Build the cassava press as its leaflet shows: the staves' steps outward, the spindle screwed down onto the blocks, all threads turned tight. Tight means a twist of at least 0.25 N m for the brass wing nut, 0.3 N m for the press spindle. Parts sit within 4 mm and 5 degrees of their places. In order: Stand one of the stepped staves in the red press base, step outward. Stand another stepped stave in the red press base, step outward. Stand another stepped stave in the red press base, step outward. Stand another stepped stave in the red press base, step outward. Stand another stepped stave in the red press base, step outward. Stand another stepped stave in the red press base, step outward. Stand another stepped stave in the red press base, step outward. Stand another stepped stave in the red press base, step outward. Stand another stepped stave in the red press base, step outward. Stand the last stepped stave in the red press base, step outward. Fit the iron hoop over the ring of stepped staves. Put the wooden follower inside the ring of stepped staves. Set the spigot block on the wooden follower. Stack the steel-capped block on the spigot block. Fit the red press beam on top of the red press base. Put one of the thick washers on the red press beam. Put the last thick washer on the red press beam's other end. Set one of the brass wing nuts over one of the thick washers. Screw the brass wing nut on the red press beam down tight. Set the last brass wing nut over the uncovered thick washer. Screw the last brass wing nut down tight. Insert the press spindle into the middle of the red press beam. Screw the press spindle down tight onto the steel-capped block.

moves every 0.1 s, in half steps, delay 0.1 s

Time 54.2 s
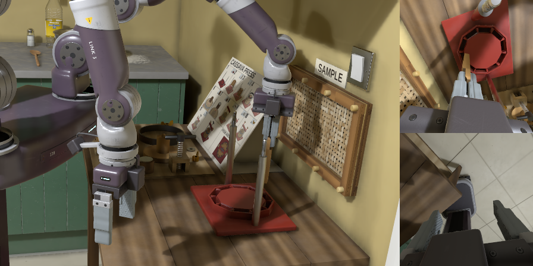C519 R471624467499600500474500403094e444502471 L551612557499600501403499525007e494515562

L501542486
L501534496
L498518499
hold
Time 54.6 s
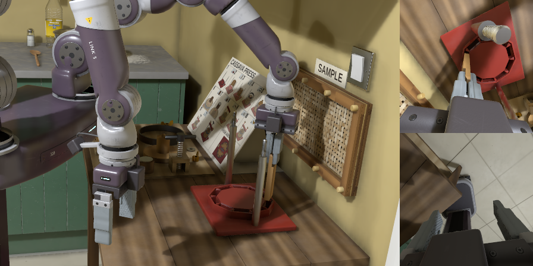C519 R471624467499600500474500403094e444502471 L552621552499600500406500534007e498520559

hold
hold
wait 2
L497496500
hold
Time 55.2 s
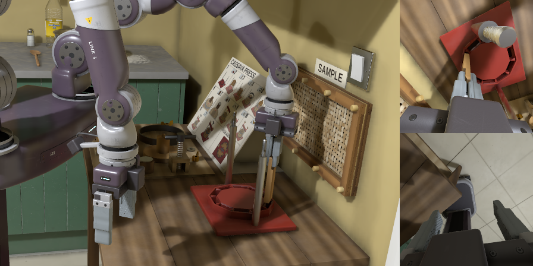C519 R471624467499600500474500403094e444502471 L552622552500600500406500534007e498521559

hold
hold
L497500500
L497504500501502498500
L496506502
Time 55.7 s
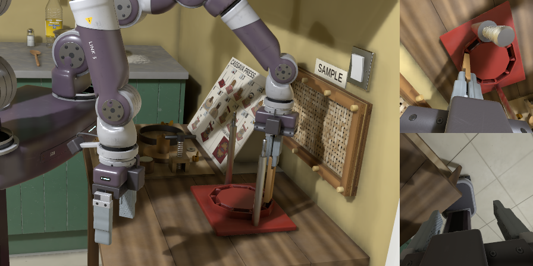C519 R471624467499600500474500403094e444502471 L552622552500600500406500534007e498521559

L499506502
L499508502
L497508500
L498506499
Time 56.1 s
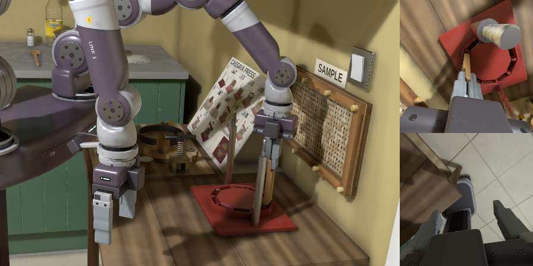C519 R471624467499600500474500403094e444502471 L552624552500600500406500535007e498522559

L498506499
L497508500
L497508500
L499506502
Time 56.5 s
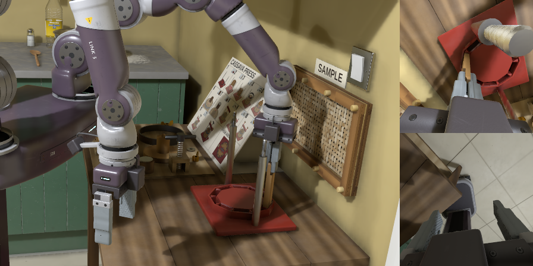C519 R471624467499600500474500403094e444502471 L552626552500600500406500535007e499523559

L500506500
L498508499
L497508500
L497504500
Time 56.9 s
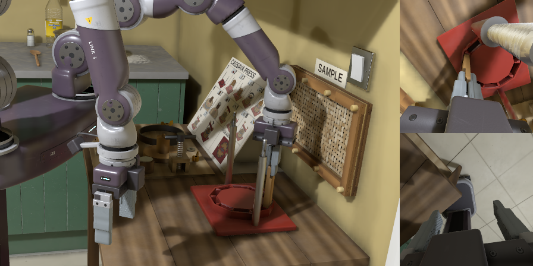C519 R471624467499600500474500403094e444502471 L552628552500600500406500535007e500524559

hold
hold
L498498499500500500523
hold
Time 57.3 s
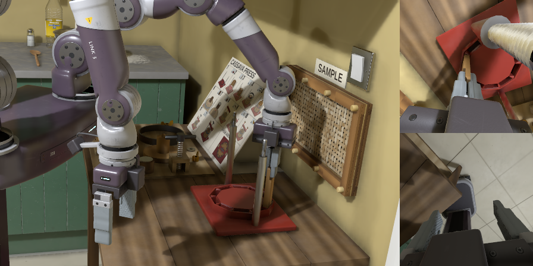C519 R471624467499600500474500403094e444502471 L552629552500600500406500535007e500525559

hold
L497498500
L497494500
L497482500
L497466500
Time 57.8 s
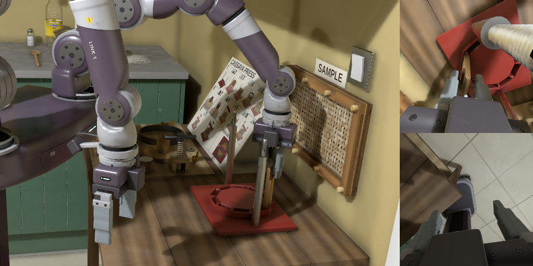C519 R471624467499600500474500403094e444502471 L552629552500600500406500535030e500524559

L497444500
L498430503500500500503
L497436510
L493452525500498500500
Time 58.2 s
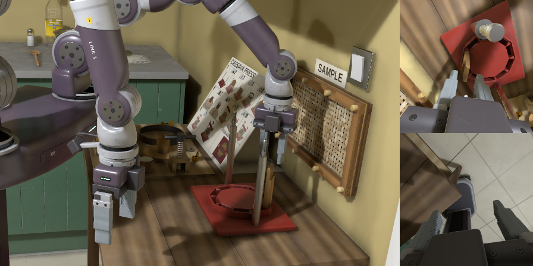C519 R471624467499600500474500403094e444502471 L552618553501600500406501535033e496518560

L490472556500494500500
L484488583502494501500
L478500604502492501500
L473504615500490500500
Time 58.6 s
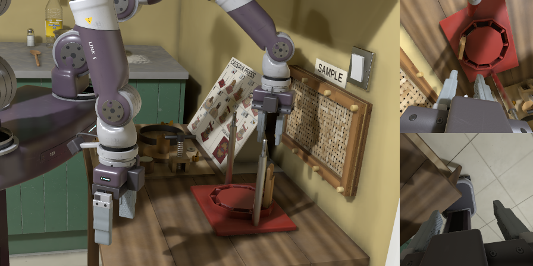C519 R471624467499600500474500403094e444502471 L550611564501600500405501532033e493513566

L465506619500490500500
L457506616502490501500
L445506609502488501500
L432506602502488501500
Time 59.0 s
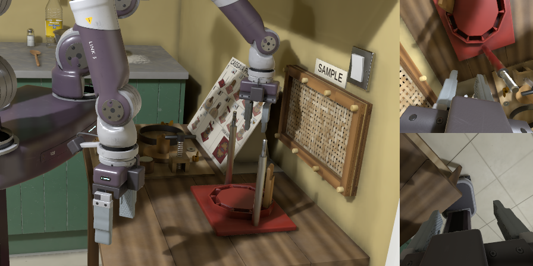C519 R471624468499600500474500403094e444502471 L544612590501600500403501525033e490511579

L418504591503490500500
L407506580502490501500
L398506571502492501500
L395506566502492501500
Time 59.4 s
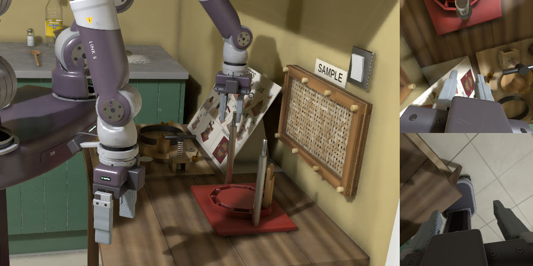C519 R471624468499600500474500403094e444502471 L527614611501600500401501516033e481507590

L393504561502490501500
L389506556502490501500
L385506545502488501500
L381506535502486501500
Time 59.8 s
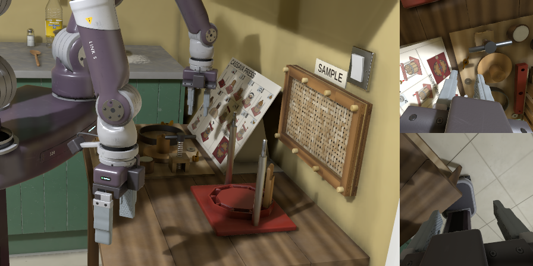C519 R471624468499600500474500403094e444502471 L504616625501600500400501510033e469504597

L377506522500484503500
L376506511500484503500e443482515
L375506505500484503500
L376506504500482503500
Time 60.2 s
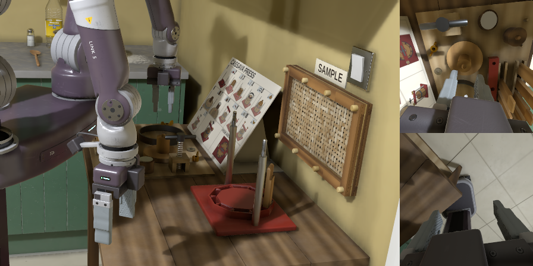C519 R471624468499600500474500403094e445502471 L478617632501600500400501498033e456500602

L375506503500480503500
L378506502500478503500
L392506500500480503500
L409504501500482503500
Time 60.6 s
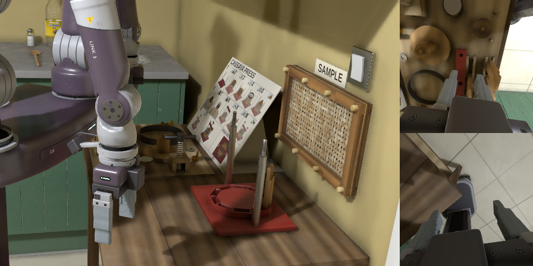C519 R471624468499600500474500403094e445502471 L451619633502600500401501483033e442498604

L436502499500486503500
L458500498502492504500
L481500498
L494500498
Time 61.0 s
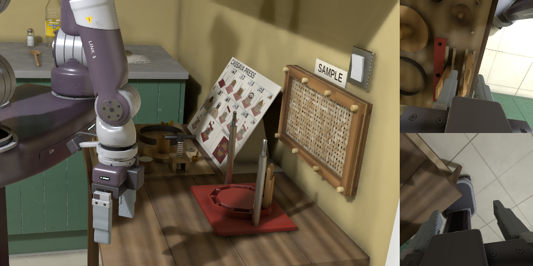C519 R471624468499600500474500403094e445502471 L436620634501600500404501473033e434498605

hold
hold
hold
hold
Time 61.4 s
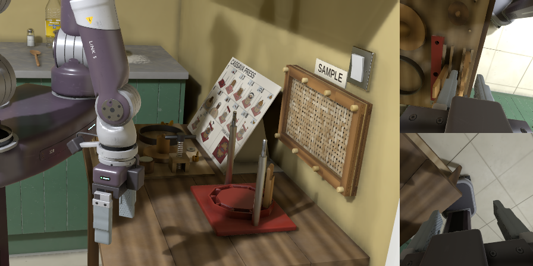C519 R471624468499600500474500403094e445502471 L435620634500600500404500473033e434498605

L501498498
hold
hold
L501500498
L501510498498498499500
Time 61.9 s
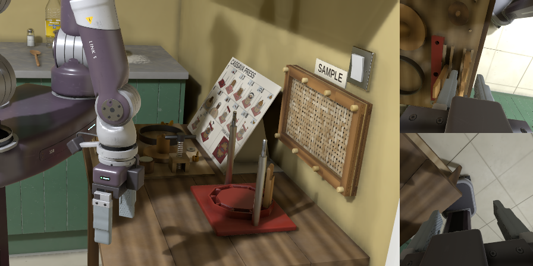C519 R471624468499600500474500403094e445502471 L435620634500600500404500473033e434498605

L500520500
L500532500
L500540500
L501534498
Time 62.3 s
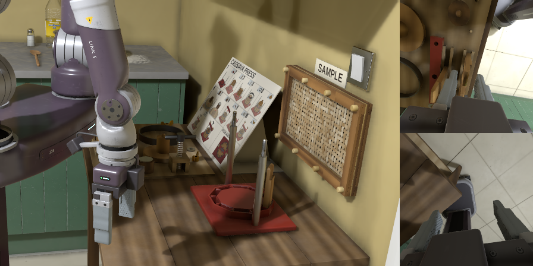C519 R471624468499600500474500403094e445502471 L435624634501600500404500472033e434502609

L501522498
L500512497
L498502499500500500467
L498498499
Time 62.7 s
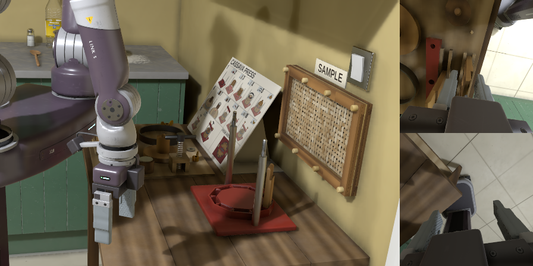C519 R471624468499600500474500403094e445502471 L436630634500600499404500472033e435506613

hold
hold
L500496500
L501484498
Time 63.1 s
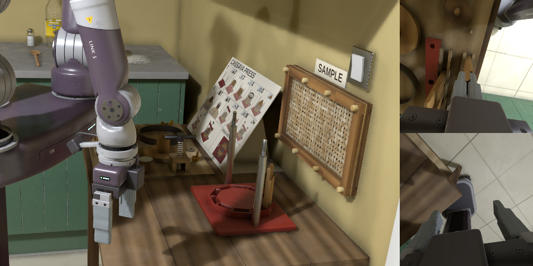C519 R471624468499600500474500403094e445502471 L435630634500600499404500472007e435506614

L500466497
L500444497
L504432495
L520444487500496500500
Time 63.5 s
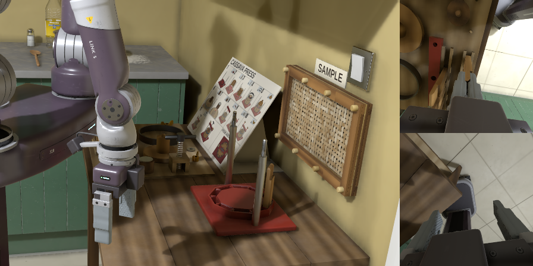C519 R471624468499600500474500403094e445502471 L436623634500600500404500472007e434501608

L541464479500490500500
L569482465500482500500
L592492449498478499500
L600498435500478497500
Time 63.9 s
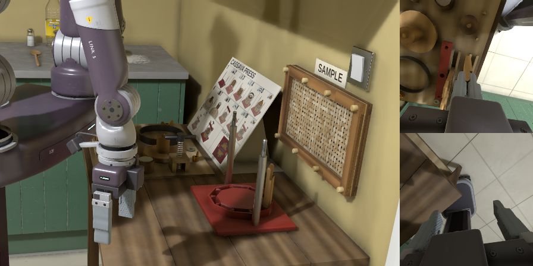C519 R471624468499600500474500403094e445502471 L444614629499600501406500465007e439495598

L600500425500478497500
L592500412498478496500
L584502403496476495500
L578502398498476496500
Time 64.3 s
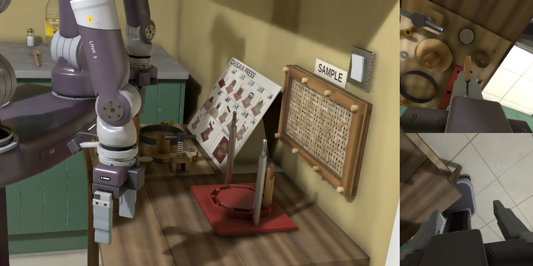C519 R471624468499600500474500403094e445502471 L466614613499600501414500449007e449493589

L571500393497476498500
L568500391495478496500
L565502389495476496500
L559502386496474499500
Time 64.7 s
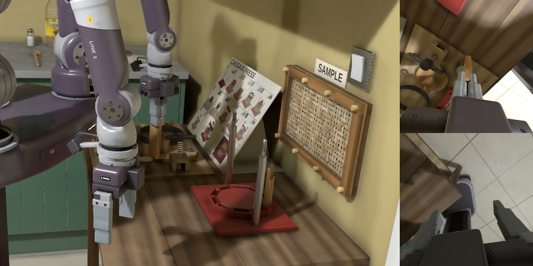C519 R471624467499600500474500403094e445502471 L482615590500600502424501435007e457493578

L556500384496474499500
L557500385495472496500
L561500388494468498500
L573500397496458499500
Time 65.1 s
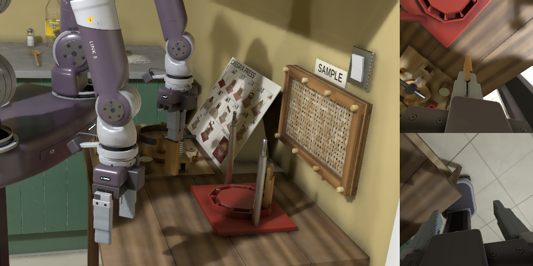C519 R471624467499600500474500403094e445502471 L495615566500600502439502421007e464495566

L586500410496446499500
L601502434497432498500
L614502459497422498500
L622504482497414498500
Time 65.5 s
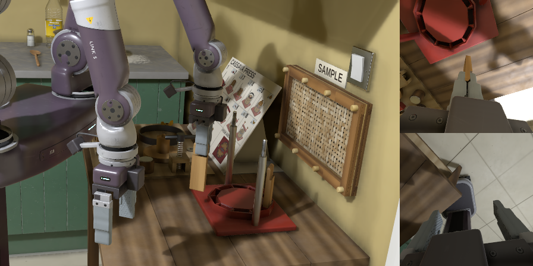C519 R471624467499600500474500403094e445502471 L513616546499600501476501403007e475501556

L620508498500412497500
L605512507500422497500
L584514509500438497500
L555518507501458496500
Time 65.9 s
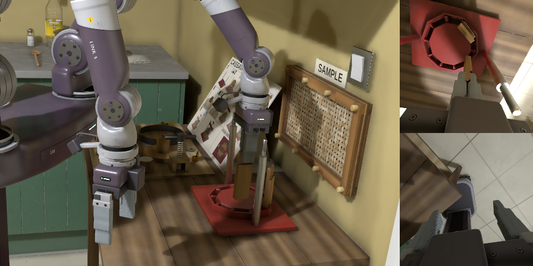C519 R471624467499600500474500403094e445502471 L539618544498600500537501407007e490512555

L529520505501478496500
L510514503500490497500
hold
L498500499500500500500
